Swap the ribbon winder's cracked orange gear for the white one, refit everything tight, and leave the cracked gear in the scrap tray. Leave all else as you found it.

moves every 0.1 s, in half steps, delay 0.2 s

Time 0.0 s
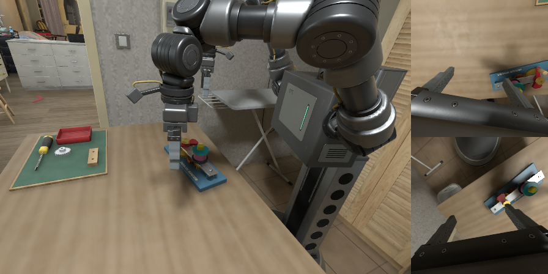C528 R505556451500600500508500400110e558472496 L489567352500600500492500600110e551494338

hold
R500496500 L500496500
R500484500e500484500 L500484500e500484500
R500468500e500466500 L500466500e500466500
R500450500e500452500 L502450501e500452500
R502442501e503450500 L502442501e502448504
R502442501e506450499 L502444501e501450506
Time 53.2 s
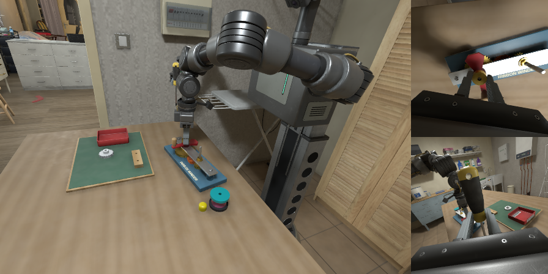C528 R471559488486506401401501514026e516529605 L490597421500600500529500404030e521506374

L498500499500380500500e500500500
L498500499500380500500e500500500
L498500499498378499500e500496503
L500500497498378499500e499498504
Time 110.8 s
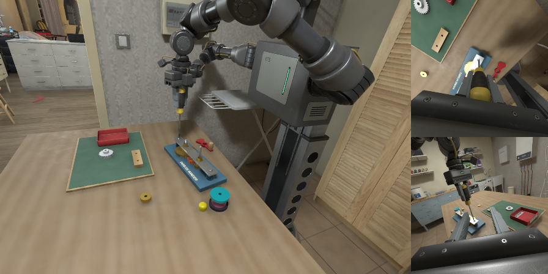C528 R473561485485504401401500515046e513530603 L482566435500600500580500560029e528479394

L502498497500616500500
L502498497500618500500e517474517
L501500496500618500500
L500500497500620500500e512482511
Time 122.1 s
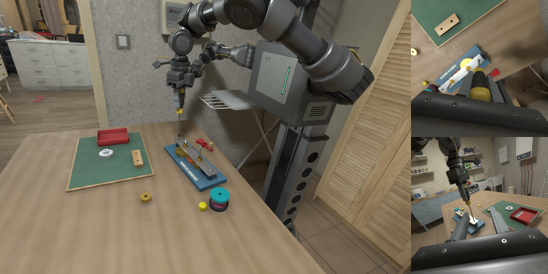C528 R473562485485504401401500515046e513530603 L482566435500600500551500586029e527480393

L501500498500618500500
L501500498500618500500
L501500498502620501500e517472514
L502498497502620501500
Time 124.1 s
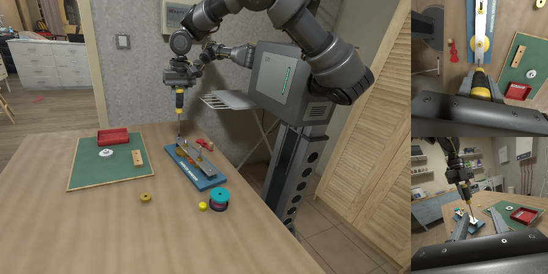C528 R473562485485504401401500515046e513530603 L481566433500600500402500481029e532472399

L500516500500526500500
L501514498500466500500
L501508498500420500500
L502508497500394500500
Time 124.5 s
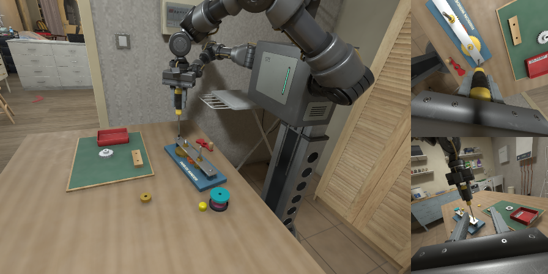C528 R473561485485504401401500515046e513530603 L481568434500600500402500520029e531474399

L501508496500388500500
L502508497502388501500
L502508497500386500500
L502508497501386498500
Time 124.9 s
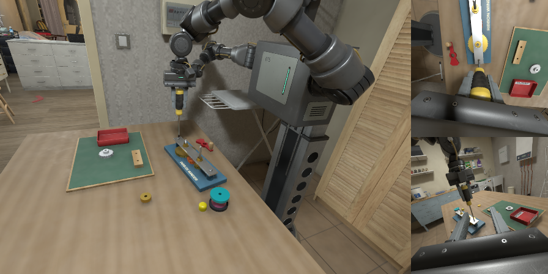C528 R473562485485504401401500515046e513530603 L481568434500600500410500456029e529478395

L501508498501386498500
L503508500501388498500e491520489
L503508500500388500500e491518491
L503508500500388500500e491516491
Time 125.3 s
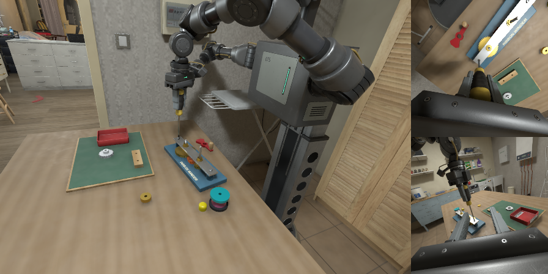C528 R473562485485504401401500515046e513530603 L482568433500600500465500406029e527482392

L503508500501388498500e493512495
L502508501501388498500e496508499
L502508501501386498500e499502502
L503508502500386497500e496506502
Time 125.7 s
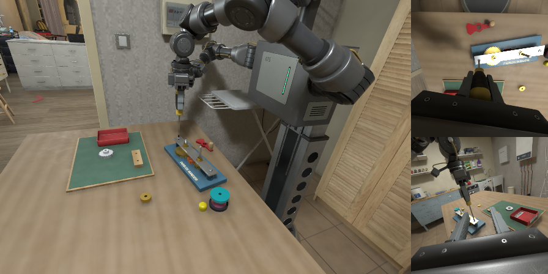C528 R473562485485504401401500515046e513531603 L482568433499600500537501407029e526483390

L502508501501386498500e497504500
L502508501501388498500e496506502
L502508501501394498500e498504503
L502508501500430497500e498504503
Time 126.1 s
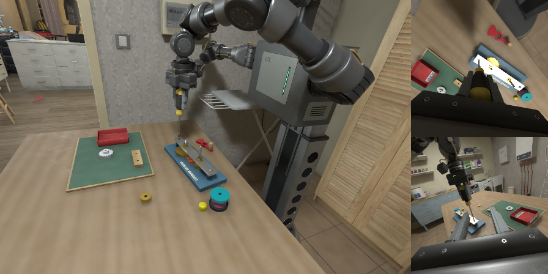C528 R473561485485504401401500515046e513530603 L483568434499600500590501457029e526483391

L500508500500468497500
hold
hold
hold
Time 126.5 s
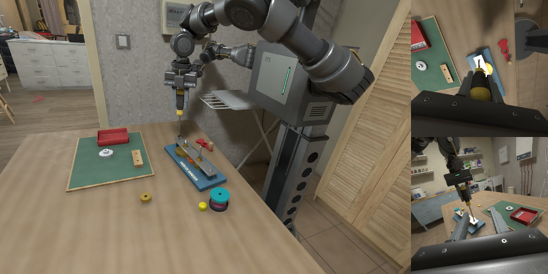C528 R473561485485504401401500515046e513530603 L482568434500600500600500496029e526483391

R498508499521500498500 L501496498
R498516499545500495504 L501484498500502500500
R502524501568498494500 L505470493500514500500
R505528506582498492506 L510462485500532500500
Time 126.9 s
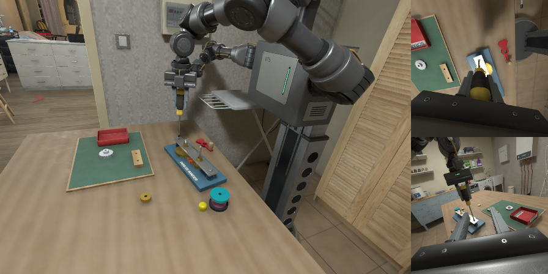C528 R473563485486512402401500515046e513528604 L482567434500600500600500496029e526483391

R505530511587498491500 L519468470500564500500
R501530513592498492500e422382413 L526478457500592500500
R501528516591496489500e415366381 L529486449500608500500
R502522518593496490500e417356350 L530486448500614500500
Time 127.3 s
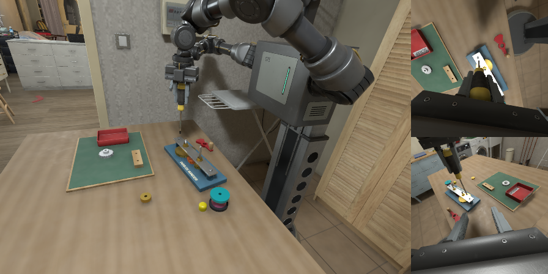C528 R473568486489560421401497512052e504513595 L485561431500600500594500467029e531476387

R503520520591496489500e428368329 L532484449500612500500
R505518521587496488500e441386313 L532484452500614500500
R504512518571496489500 L532486452500612500500
R504508512552498493500 L530486450500614500500e544464470
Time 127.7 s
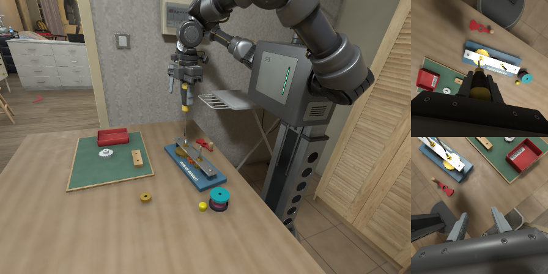C528 R473572490495595469400498508052e491488565 L491559421500600500546500411029e538469380

R503504507530498496500 L529486452500612500500e543466474
L530486455500612500500e542466476
L531484453500614500500e543470474
R502502501 L531486453500614500500e541476473
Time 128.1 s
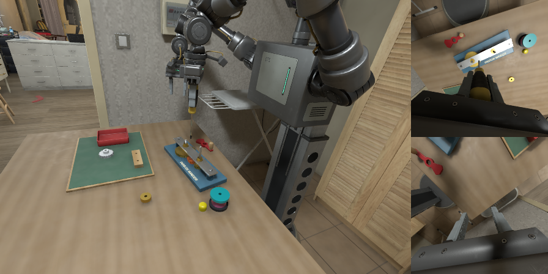C528 R474573492499600500400499506052e488481548 L497556411500600500472500404029e547462374

L530486450500614500500e537488462
L530486450500614500500e531498453
L530486450500612500500e531500453
L530486450500612500500e531500453
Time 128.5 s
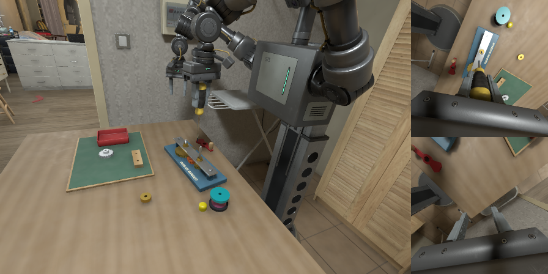C528 R474573492500600500400500506052e488481548 L503553402500600500413500450029e554459367

L529484452500614500500e534500456
L531486453498614499500e532506454
L528496454498610499500e529510456
L526508457500598500500e524508463
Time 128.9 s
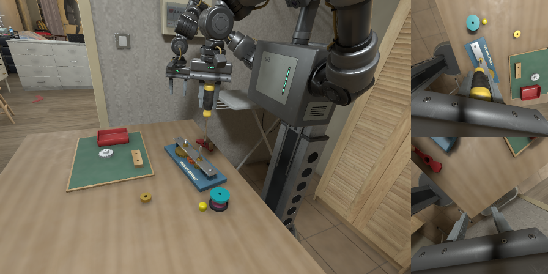C528 R474574492500600500400500506052e488481548 L508551392500600501403499524029e561460358

L519528470500572500500
L513544482500542500500
L505554493498520499500
L501556498
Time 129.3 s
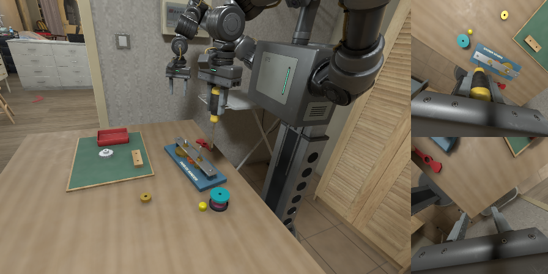C528 R474573492499600500400499506052e488481548 L513554385500600500432500573029e563462352

L500550500
L500542500
L500524500
hold
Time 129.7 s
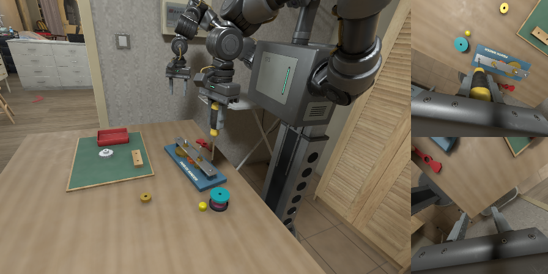C528 R474574492500600500400500506052e488481548 L513564384501600500436501577029e558467350

hold
hold
hold
hold
hold
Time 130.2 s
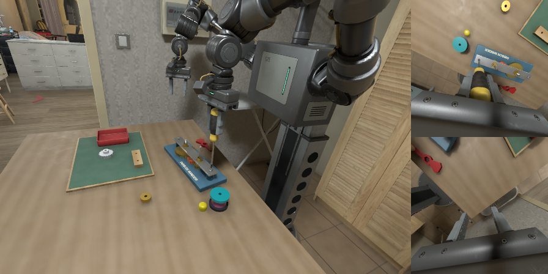C528 R474574492500600500400500506052e488481548 L513566384500600500436500577029e558468350

hold
L502506501502500501500
L503514502
L503518502
L500516500500492500500e490520490
L500512500500456500500e490526483
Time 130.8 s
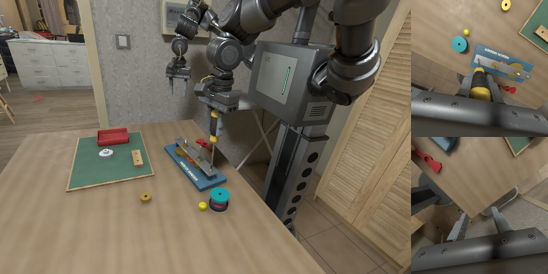C528 R474574492500600500400500506052e488481548 L514568385500600500436500577029e557469349

L501510498501414498500
L501510498503388500500
L500510497503380500500
L501508498503380500500e497514490
